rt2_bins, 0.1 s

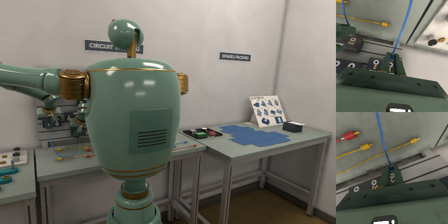R 517 162 84, 53 16 -83, 0 98 18, 12. L 514 303 156, 50 0 -86, 1 100 1, 12. Base. Camera -887 381 523, 84 -51 -20, -51 -86 5

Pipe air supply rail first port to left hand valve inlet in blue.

0 130 125 128 128 128 128 255 132 129 129 128 128 128 255 128 128 128
